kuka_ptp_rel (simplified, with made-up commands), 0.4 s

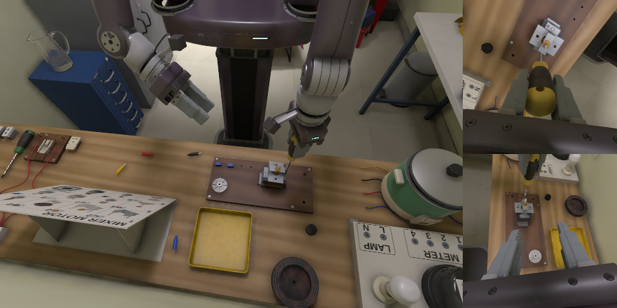R joints 3 -6 69 93 86 50 1, 398 -38 324, 25 75 -62, 92 1 38, 50. L joints 0 22 36 98 0 24 109, 420 189 244, 1 0 -100, -94 -33 -1, 33. Torso joints 874. Base. Camera 739 89 738, -49 -10 -87, -14 99 -4

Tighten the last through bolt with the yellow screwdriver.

R: PTP_REL {A1 -0.06, A2 0.18, A3 -0.08, A4 -0.16, A5 -0.03, A6 -0.03, A7 0.13}
L: PTP_REL {A1 -0.44, A2 0.93, A3 0.26, A4 -0.52, A5 -1.08, A6 -0.50, A7 -18.45}
L: GRIP(0.1)
